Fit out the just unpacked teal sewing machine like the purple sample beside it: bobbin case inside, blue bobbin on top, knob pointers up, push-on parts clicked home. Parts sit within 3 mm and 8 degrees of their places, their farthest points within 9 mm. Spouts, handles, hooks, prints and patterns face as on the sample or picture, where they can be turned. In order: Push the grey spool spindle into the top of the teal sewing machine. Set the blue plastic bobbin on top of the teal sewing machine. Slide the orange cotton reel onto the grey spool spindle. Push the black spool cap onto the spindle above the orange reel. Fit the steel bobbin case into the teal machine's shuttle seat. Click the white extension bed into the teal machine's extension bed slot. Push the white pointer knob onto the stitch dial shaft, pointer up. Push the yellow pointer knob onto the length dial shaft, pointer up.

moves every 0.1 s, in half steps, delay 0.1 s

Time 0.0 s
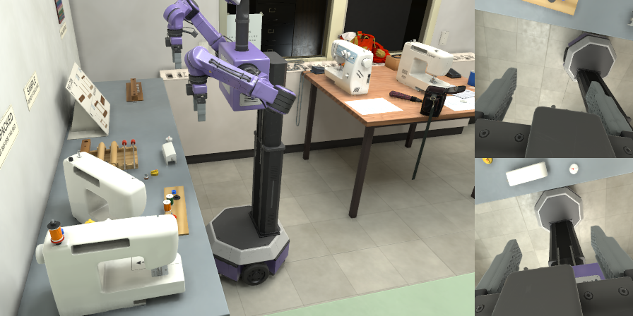C530 R432639703500600500475500597094e438590787 L466658603500600500476500597094e542637594

hold
B500500502
B500500508
B500500516
B500500524
L503500498 B500500532
B500500539
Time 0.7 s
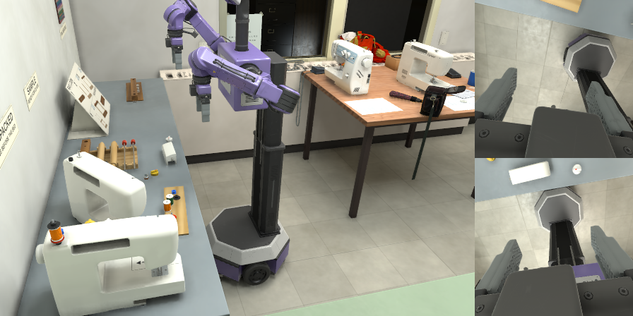C530 R433639700500600500472500596094e436590784 L470658601500600500472500596094e547637595

R502500499 B500500546
B500500552
B500500559
R502500499 L503500500 B500500564
B500500569
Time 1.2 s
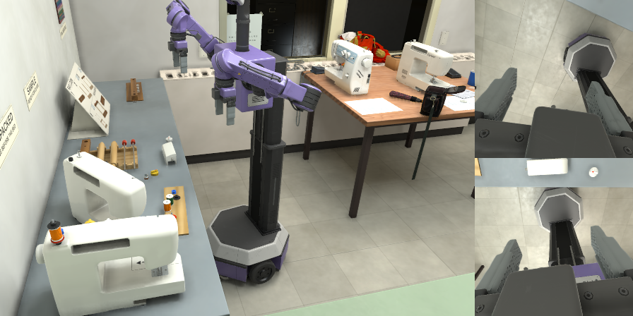C530 R438639685500600500455500589094e427590768 L493658595500600500456500590094e570637602

B500500574
B500500578
B500500581
B500500583
B500500585
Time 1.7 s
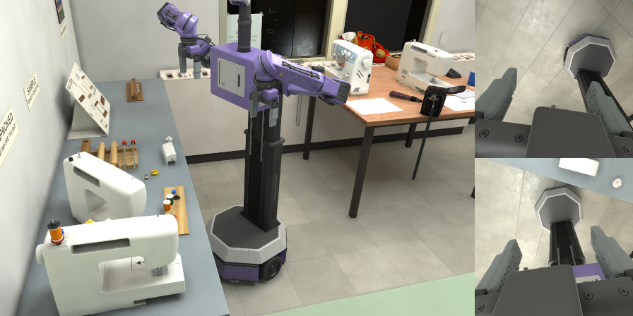C530 R453639665500600500433500574094e419590741 L530658593500600500433500574094e602637621

B500500586
B500500586
B500500586
B500500584
B500500582
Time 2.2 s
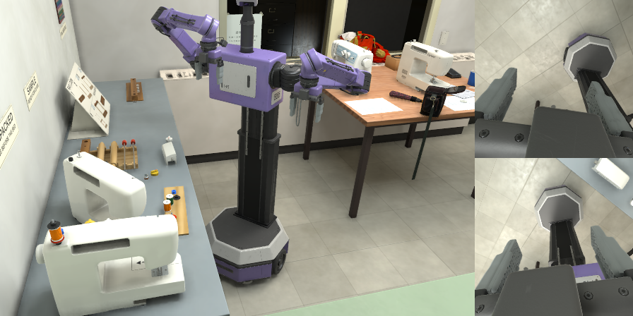C530 R475639647500600500413500549094e419590710 L571658603500600500413500550094e630637652

B500500580
B500500577
B500500572
B500500567
B500500561
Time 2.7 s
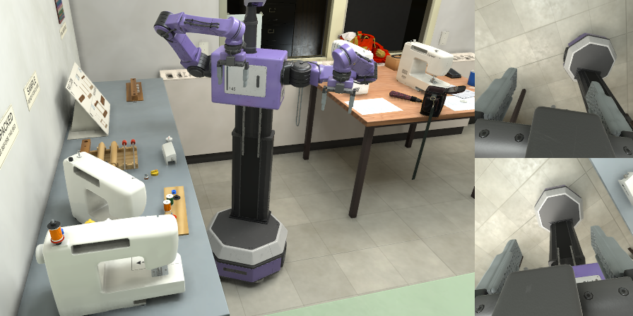C530 R499639638500600500403500522094e428590682 L604658623500600500403500523094e647637687

B500500556
B500500549
B500500543
B500500535
B500500528
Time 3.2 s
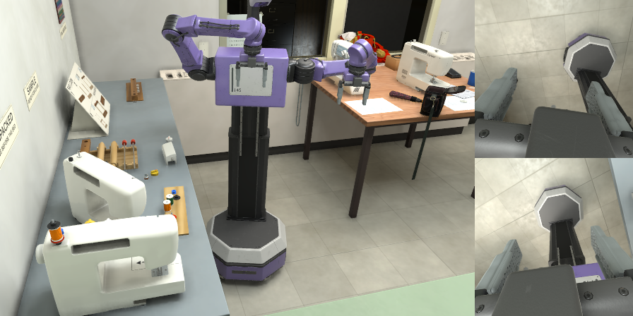C530 R517639636500600500400500503094e438590665 L623658642500600499400500503094e652637713

R497500500 L498500497 B500500520
B500500512
hold
R497500500 L496498498 B504500501
L497498500 B511500500
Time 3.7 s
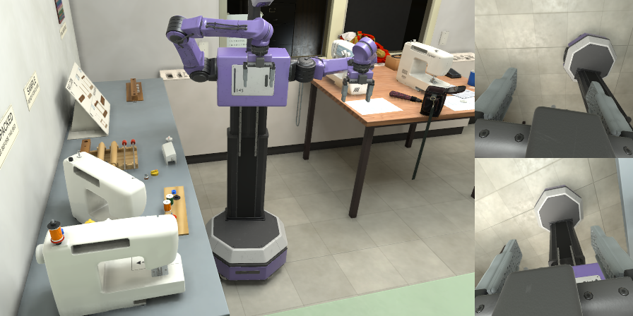C530 R523639636500600500400500496094e442590659 L628658649500600500400500497094e653637721

B520500500
B528500499
R500502490 B535500499
B541500499
B547500499
